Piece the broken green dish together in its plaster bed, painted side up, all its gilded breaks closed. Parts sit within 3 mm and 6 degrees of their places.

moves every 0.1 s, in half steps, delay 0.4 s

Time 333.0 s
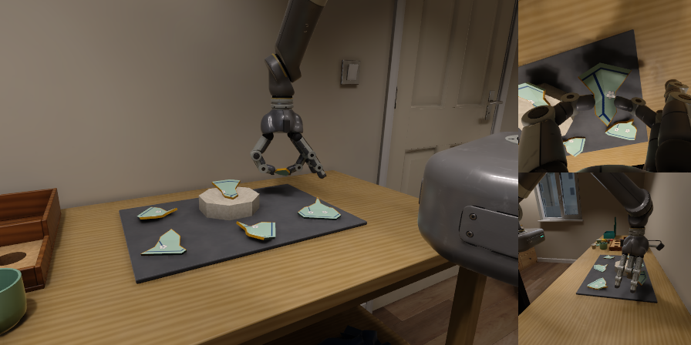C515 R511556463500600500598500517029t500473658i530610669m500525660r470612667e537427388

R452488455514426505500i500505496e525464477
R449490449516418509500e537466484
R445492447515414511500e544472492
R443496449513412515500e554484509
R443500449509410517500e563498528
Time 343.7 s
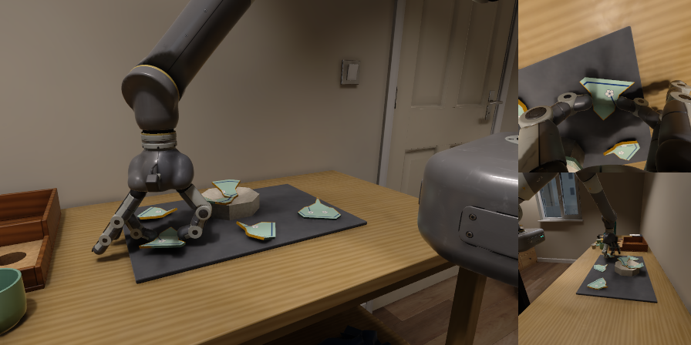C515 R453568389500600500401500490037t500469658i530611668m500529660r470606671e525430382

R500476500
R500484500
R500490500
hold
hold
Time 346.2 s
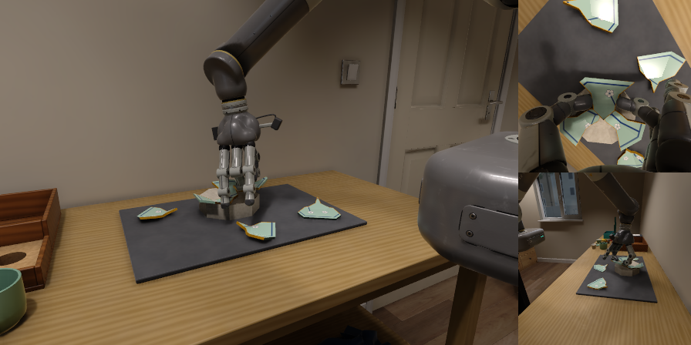C515 R491557435518598499477503403037t500469658i530607670m500529660r470595676e552432400

R500508500t500502499i500503498r500510495
R498516500
R498520498498500502500i500504498r500504497
R500520498
R500516500
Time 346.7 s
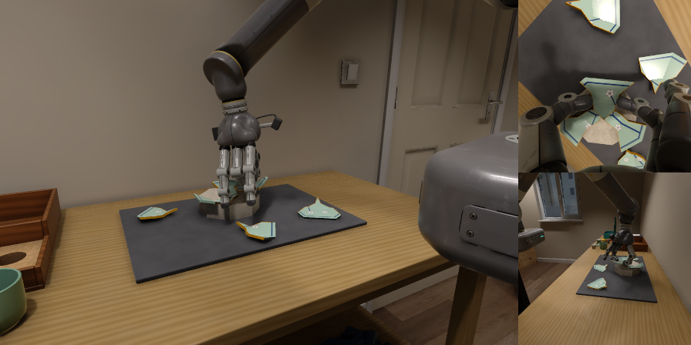C515 R491558435518598499477504403037t500469658i530606671m500529661r470606671e551433400

R500512500
R500510500
R500506500
R500502500
hold
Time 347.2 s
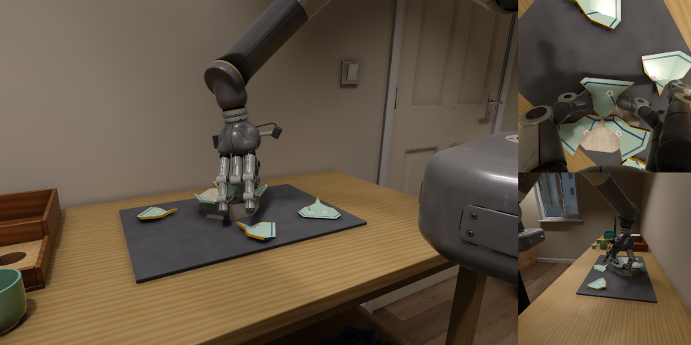C515 R491562435517598498477503403037t500469658i530610668m500529661r470609668e551435401

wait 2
Rt500501499m500498499
Rt500501500m500499500
Rt500499500m500501500
Rt500497500m500503500
Rt500495500m500505500
Rt500496500i500506496r500506496
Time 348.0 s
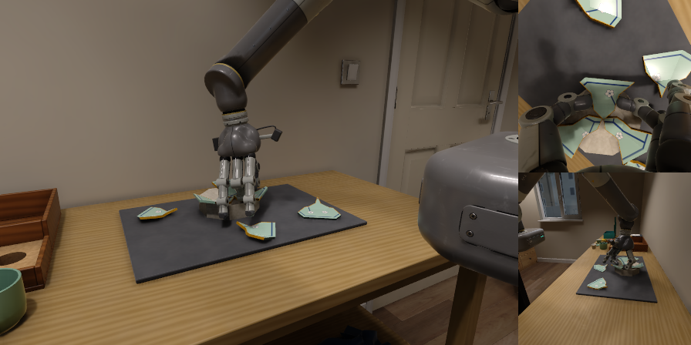C515 R491563435517598498477503403037t500469658i530610668m500529661r470609668e550436402

Ri500510492r500510493
Ri500511491m500500499r500512492
Ri500509493r500509493
R500496500i500506495r500505496
R500490500i500503497r500502498
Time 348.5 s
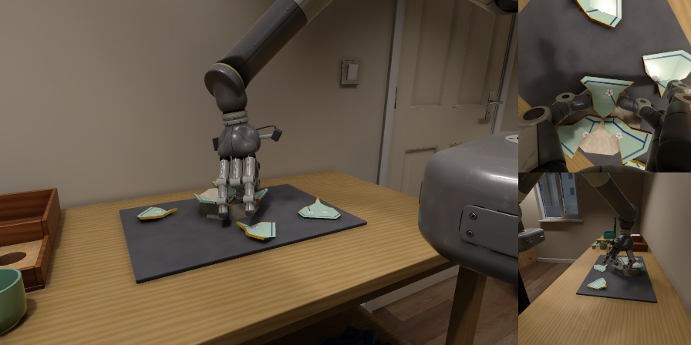C515 R491563435517598498477503403045t500465658i530613667m500534661r470612666e550436402

R500484500r500505496
R500478498i500504496
R500470500i500505496r500503497
R500464500e510486493
R500464500i500505496
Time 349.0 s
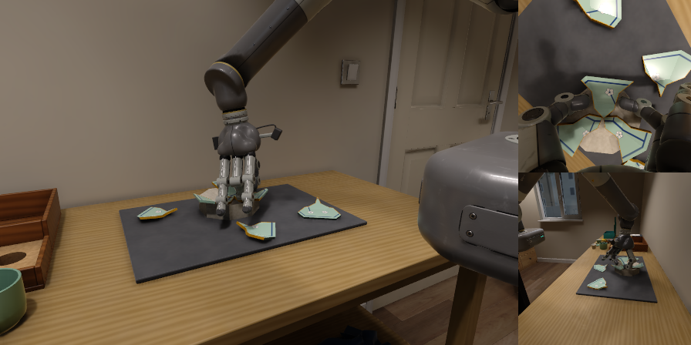C515 R491562435517598498477503403045t500464658i530621660m500533660r470621660e551435401

R502468500i500502498
R500474500
R500482500
R500490500
R500494500
